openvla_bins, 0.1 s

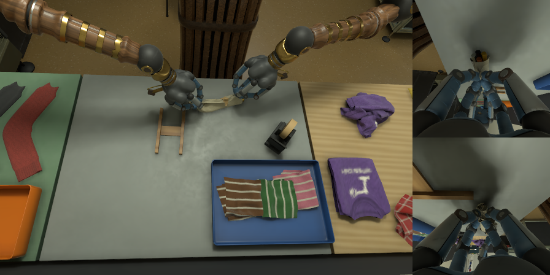R -41 -135 880, 45 34 83, 63 -77 -3, 3, tips 0 -9 180, 13 4 180, -2 13 177, -15 2 179. L 129 -179 877, -55 41 73, 72 67 16, 4, tips 0 13 177, 11 -2 176, 0 -10 175, -9 2 174. Base. Camera 800, 7 -37 -93

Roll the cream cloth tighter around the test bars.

128 128 128 128 128 128 0 128 128 128 128 128 128 128 128 128 128 128 128 127 127 130 128 128 127 0 128 128 128 128 128 128 128 128 128 128 128 128 128 128 128
